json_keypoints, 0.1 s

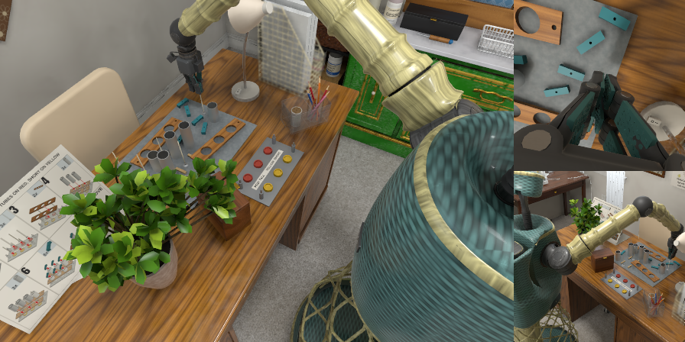R 860 -533 133, -1 0 -100, -21 -98 0, 2. Base. Camera 296 335 942, 21 -56 -80, -95 -32 -3
{"arm": {"points": [860.9, -533.0, 252.6, 862.3, -522.7, 132.6, 857.8, -544.1, 132.7]}, "base": [0.0, 0.0, 0.000]}

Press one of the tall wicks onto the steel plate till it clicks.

{"arm": {"points": [860.3, -532.8, 253.0, 861.7, -523.5, 132.9, 857.5, -543.1, 133.0]}}
